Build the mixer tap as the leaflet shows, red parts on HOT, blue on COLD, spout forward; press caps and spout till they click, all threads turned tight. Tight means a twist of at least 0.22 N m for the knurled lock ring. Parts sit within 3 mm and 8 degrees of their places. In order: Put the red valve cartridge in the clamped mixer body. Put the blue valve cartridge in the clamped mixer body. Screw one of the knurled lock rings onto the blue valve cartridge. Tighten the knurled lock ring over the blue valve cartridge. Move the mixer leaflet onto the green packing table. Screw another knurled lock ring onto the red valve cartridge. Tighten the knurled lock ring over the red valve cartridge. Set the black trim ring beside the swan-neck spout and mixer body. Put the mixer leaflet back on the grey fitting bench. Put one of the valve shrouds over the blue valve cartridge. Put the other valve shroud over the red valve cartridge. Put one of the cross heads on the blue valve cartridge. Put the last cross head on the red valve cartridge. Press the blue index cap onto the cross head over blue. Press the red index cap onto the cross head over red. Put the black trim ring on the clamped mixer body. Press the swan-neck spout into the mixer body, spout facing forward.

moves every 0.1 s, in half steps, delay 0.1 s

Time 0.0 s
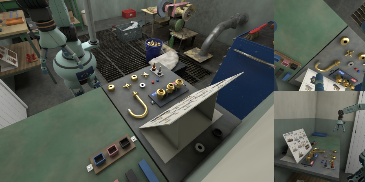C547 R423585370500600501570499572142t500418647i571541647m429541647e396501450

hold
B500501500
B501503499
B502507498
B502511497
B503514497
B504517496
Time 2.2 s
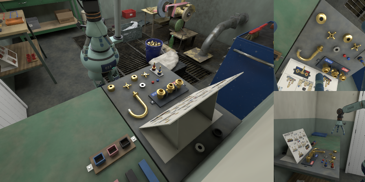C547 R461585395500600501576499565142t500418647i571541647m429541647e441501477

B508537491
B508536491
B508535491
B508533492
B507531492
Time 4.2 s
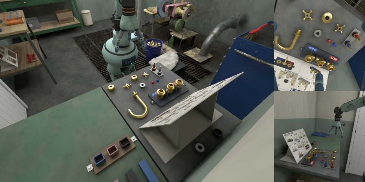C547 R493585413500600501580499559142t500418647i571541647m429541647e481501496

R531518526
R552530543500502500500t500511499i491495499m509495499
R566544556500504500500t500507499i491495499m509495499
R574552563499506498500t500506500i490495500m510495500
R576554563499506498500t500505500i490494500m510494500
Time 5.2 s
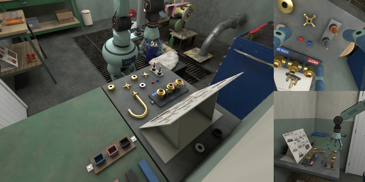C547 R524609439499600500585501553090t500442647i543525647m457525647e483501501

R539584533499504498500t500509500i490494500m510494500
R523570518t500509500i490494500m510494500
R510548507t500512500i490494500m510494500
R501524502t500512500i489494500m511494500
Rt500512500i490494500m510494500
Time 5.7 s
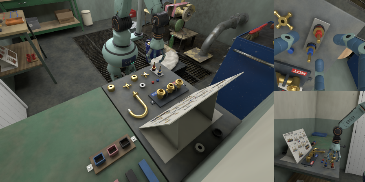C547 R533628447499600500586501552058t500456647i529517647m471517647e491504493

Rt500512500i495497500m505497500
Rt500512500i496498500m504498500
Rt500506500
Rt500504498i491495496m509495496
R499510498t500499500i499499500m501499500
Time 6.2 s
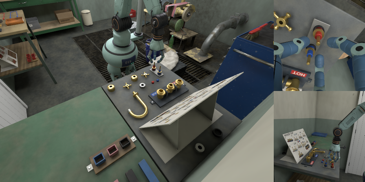C547 R533629447500600500586500552032t500474647i520512647m480512647e491504492

R499524498t500504499i496497498m504497498
R499536498t500510497i491495496m509495496
R499540498502502499500t500516494i483490490m517490490
R497538499t500498501i504503502m496502502
R497530499500500500500t500495504i506504505m494504505
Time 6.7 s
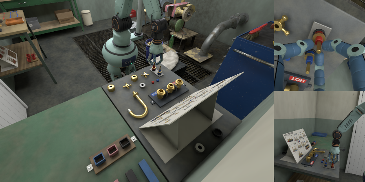C547 R533636447500600500586500551009t500483643i509505642m491505642e495506488

R497520499t500498502i503501503m497502503
Rt500504499i501499503m505497498
Rt500507497i500498503m509495496
Rt500506498i500498503m508495496
Rt500505498i500498503m508495496
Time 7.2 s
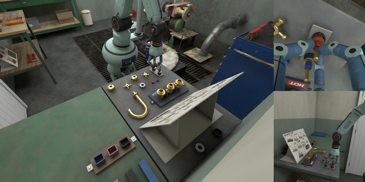C547 R532639447500600500586500551008t500482645i504504638m489506644e496507486

Rt500505498
hold
hold
R501500497
hold
Rt500505498i498498501m507496496
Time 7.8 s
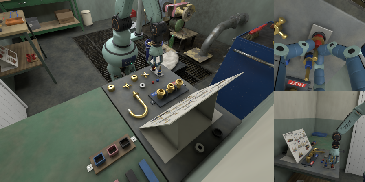C547 R533638447500600500586500551005t500484644i504503639m491505644e496507487

R498506501t500503499i499499501m505497497
R500500500m505497498
hold
Ri498499500m506497497
Rt500504499i496498499m507496496
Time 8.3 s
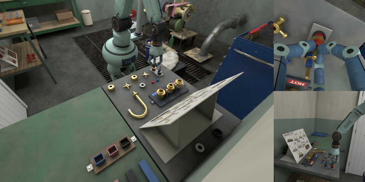C547 R533638447500600500586500551004t500484644i504503640m491504644e496507487

R500500500t500505498i495498498m508496495
Rt500506498i494497497m510495495
Rt500507497i492497496m511495494
Rt500508497i491496495m512494493
Ri490496494
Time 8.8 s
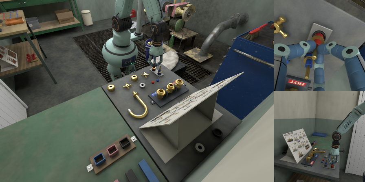C547 R533638447500600500586500551003t500485645i503502641m491504644e496507487

Rt500504499i496498498m506497497
Rt500499500i501500500m499500500
Rt500497500i503501500m497501500
Rt500495500i505502500m495502500
hold
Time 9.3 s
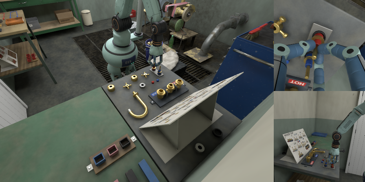C547 R533638447500600500586500551007t500483645i504503641m489505645e496507487

hold
Rt500501500i503502501m498502500
hold
R497492499
R496482500
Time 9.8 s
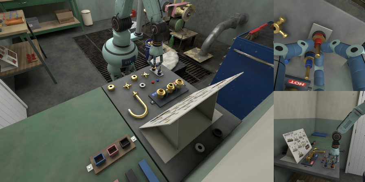C547 R533638447500600500586500551014t500482645i509506642m486507644e496507487

R496470500
R497464499
R500470500
R500486500t500499501i503502502m498501501
Rt500498501i506503503m497502501
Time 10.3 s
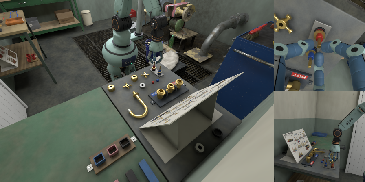C547 R532630446500600500586500551015t500482645i510506642m485508644e492505491

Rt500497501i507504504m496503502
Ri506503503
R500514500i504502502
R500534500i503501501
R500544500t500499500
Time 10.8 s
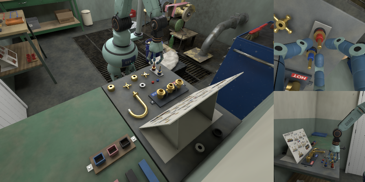C547 R532633446500600500586500551026t500479646i517510646m482510646e493505491

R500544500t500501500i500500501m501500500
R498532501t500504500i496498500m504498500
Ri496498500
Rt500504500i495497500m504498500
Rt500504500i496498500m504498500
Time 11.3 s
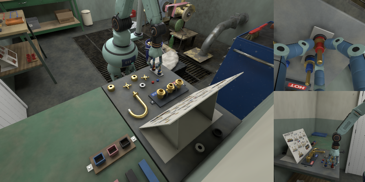C547 R532640446500600500586500551020t500482646i515509646m485509646e497508485

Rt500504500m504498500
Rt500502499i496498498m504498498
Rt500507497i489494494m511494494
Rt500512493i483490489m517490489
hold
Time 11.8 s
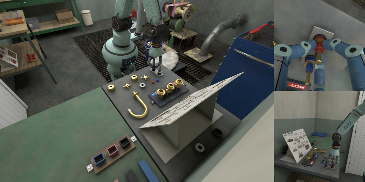C547 R532640447500600500586500551012t500486646i512507646m488507646e497508486

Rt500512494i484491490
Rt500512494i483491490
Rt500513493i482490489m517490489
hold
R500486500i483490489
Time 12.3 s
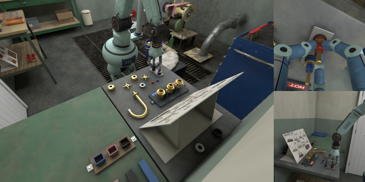C547 R532640447500600500586500551010t500487645i511506645m488506645e497508486

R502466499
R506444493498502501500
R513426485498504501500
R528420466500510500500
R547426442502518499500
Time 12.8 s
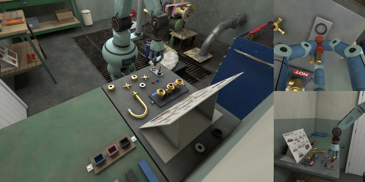C547 R534627444500600499587500549010t500487645i511506645m489506645e492505491

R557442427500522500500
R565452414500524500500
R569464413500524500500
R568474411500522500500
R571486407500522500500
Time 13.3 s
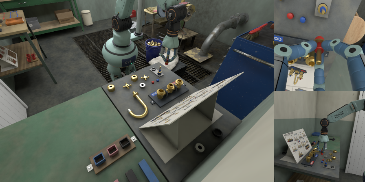C547 R551613423499600500595500530010t500487645i511506645m489506645e499509483

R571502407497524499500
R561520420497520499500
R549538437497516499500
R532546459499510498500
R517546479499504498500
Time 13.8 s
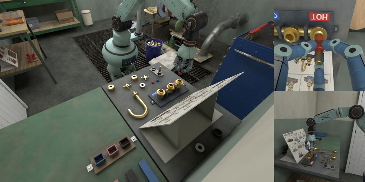C547 R567617402499600500599501512010t500487645i511506645m488506645e513526466

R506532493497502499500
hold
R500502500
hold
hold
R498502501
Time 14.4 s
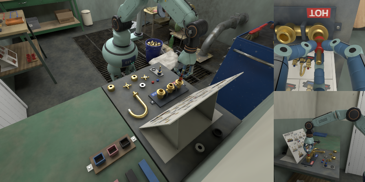C547 R568623400499600500599501510010t500487645i511506645m489506645e515530463

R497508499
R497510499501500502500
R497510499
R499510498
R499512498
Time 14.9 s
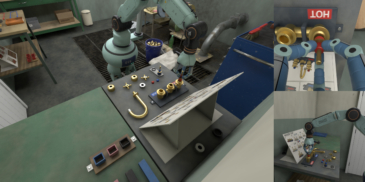C547 R568625400499600500599501510010t500487645i511506645m489506645e516531463

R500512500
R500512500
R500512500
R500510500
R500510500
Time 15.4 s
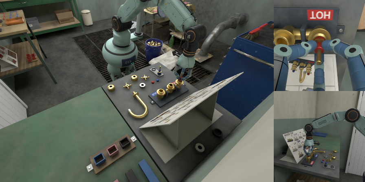C547 R567628400498600500599502510010t500487645i511506645m489506645e516532462

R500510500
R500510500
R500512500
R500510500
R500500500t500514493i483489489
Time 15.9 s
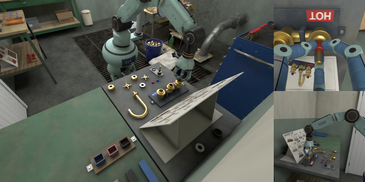C547 R567630400499600500599501510010t500487645i511506645m489506645e517533461

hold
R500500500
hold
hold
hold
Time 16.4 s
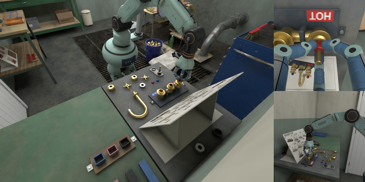C547 R567630400498600500599502510010t500487645i511506645m489506645e516533461

Rt500508496i490494495m510495495
Rt500501500i499499500m501499500
Rt500498500i502501500m498501500
Rt500496500i503502500m497502500
Rt500494500i505503500m495503500
Rt500493500i506504500m494503500
Rt500496501m496503501
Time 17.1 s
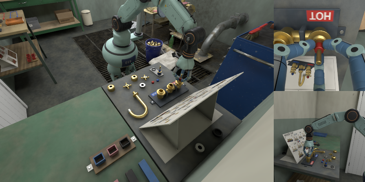C547 R567630400498600500599502510018t500482646i514508646m485508646e516533461

hold
R500490500i501501501
R500468500
R497446503
R494430511
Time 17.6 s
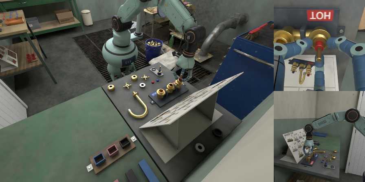C547 R567627400499600500599501510028t500478647i519511647m481511647e516532462

R484428527
R464438551
R447458572
R437482585
R434504593502498499500
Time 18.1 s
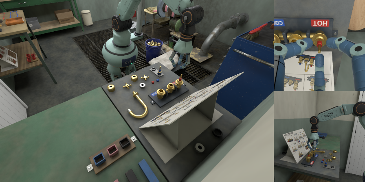C547 R560611410499600499599501510028t500478647i519511647m481511647e507518473

R434528593
R442548581
R453566562
R471570539
R487562519
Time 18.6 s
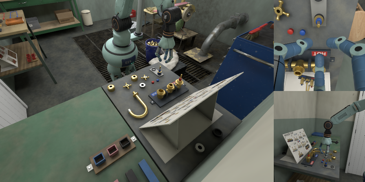C547 R544620432500600499599500511028t500478647i519511647m481511647e496507486

R496540506
R499518503
hold
hold
R499514498
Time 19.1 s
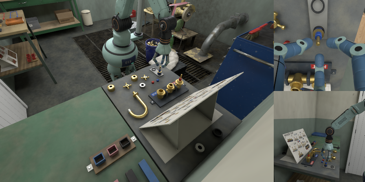C547 R542629435499600500599501511028t500478647i519511647m481511647e498509484

R497528499
R497538499
R497540499501500497500
R497536499
R497528499t500505500i495497500m504497500
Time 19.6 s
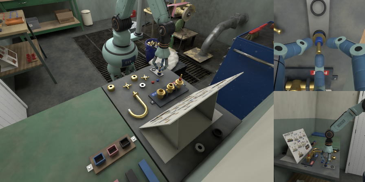C547 R541636435500600501599500511028t500478647i519511647m481511647e501511481

R500516500
Rt500505500m504497500
Rt500505500i495497500m505497500
Rt500503499i496497498m504498498
Rt500509495i487492493m512493493
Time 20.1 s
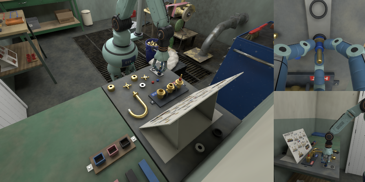C547 R541640435500600501599500511017t500484647i514508647m486508647e502513479

Rt500502499i496498498m503498498
Rt500507497i492496496m508496496
Rt500511495i486492492m514492493
Rt500515492i481489488m519490489
Rt500514493i482489489m517490490
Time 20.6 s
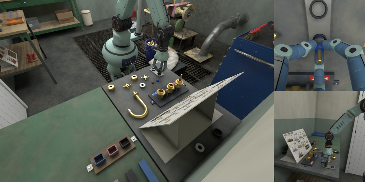C547 R541640435500600501599500511011t500487646i512507646m488507646e502513479

Rt500513494i483490490m516491491
Rt500512494i484491490m515492491
Ri485491491m514492492
Rt500511495i486492492
R500496500t500510495i487492492m512493493
R499476498t500509496i487493493
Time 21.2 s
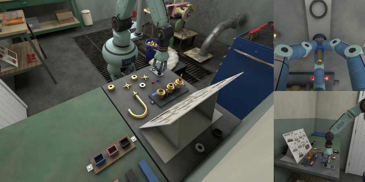C547 R541640435500600501599500511011t500487646i512507646m488506646e502513479

R499450492i488493493m511494494
R497428469
R495416443500502500500t500509496i488493494
R493422416i489494494m510494495
R491436397t500508496m510495495
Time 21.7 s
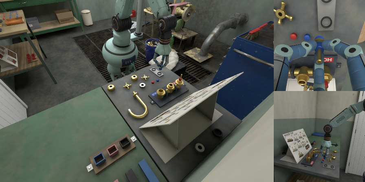C547 R540623426501600500599499511011t500487646i512507646m488506646e497510482

R490450384499500503500
R490462378i490494494m509495495
R491478375
R490494380
R490518393t500507497i490494495
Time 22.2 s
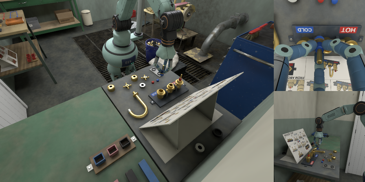C547 R538613394500600501599500511011t500487646i512507646m488506646e499518468

R492538414
R497546449497502499500
R499544478
R499526494
R500510500498500501500i491494495m508496496
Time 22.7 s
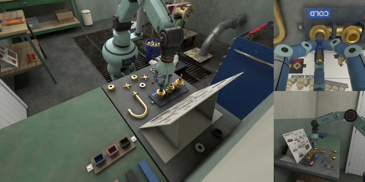C547 R537622378500600501600500510011t500486646i512507646m488506646e502532453

hold
Ri491495495
R500500500
R502504499
R502510499503500501500
R502512499
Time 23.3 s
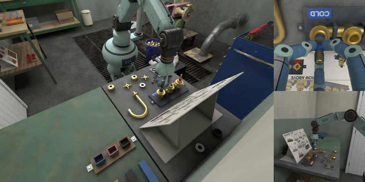C547 R537623378500600500600500510011t500486646i512507646m488507646e502532453

R502510499
R500510500
R500512500
R500512500
R500512500
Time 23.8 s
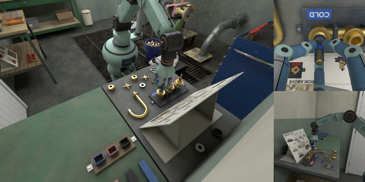C547 R537626378499600501600501510011t500486646i512507646m488507646e503534452

R500510500
R500510500
R500510500
R500512500
R500512500
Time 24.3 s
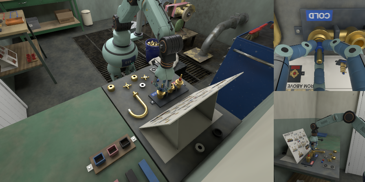C547 R537629378499600501600501510011t500486646i512507646m488507646e503535451

R500500500
hold
hold
hold
hold
hold
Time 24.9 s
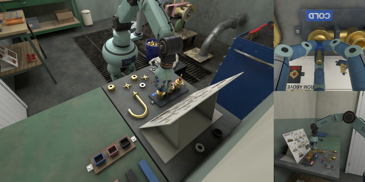C547 R537630378499600501600501510013t500486646i512507647m487507646e504535451

Rt500506497i493495496m506496497
Rt500502499i497498499m503498499
Rt500499500i501500500m499500500
Rt500497500i502501500m498502500
Rt500495500i504502500m496503500
Rt500493500i506504500m494504500
hold
Ri504502500
R500498500
R500482500
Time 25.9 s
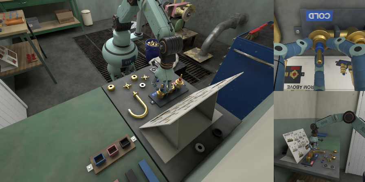C547 R537630378499600501600501510027t500478646i518511647m481511646e504535451

R501460502t500496500i503502500m497502500
R495442504500496500500t500489500i509505500m491505500
R490432511500490500500i509505500m491505500
R476440524500482500500
R460462542500472500500
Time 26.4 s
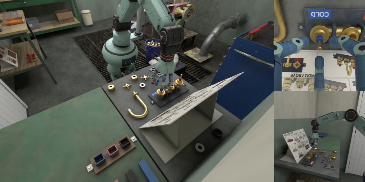C547 R536618379499600501599501513043t500469647i525515647m475515646e502530455

R441492559502460499500
R430520570502452499500
R429548571500448500500
R433566567500448500500
R449580553501454502500
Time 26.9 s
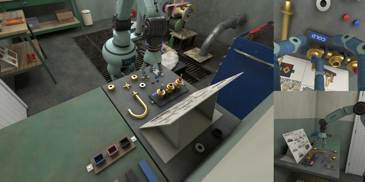C547 R521619394501600500587500549050t500467646i528516647m472516647e493516467

R463586536501462502500
R478578520500474500500
R492554508500488500500
R497530503
hold
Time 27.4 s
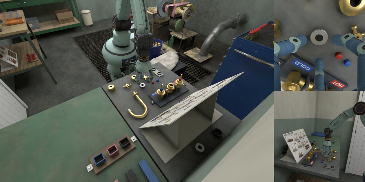C547 R512639403500600500569499573050t500467646i529516647m472516647e492518465

R500500500
hold
R500502500
R499514498
R499530498
R499538498498500501500
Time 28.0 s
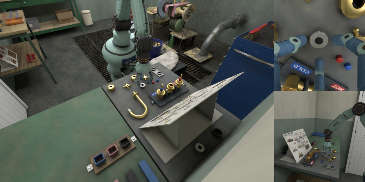C547 R512641403500600500569500573050t500467646i529516647m472516647e493519464

R499536498t500503500i497498500m503498500
R498524501t500510500i496498500m504498500
R498510501t500505500i496498500m504498500
Rt500505500i496498500m504498500
Rt500503500i496498500m504498500
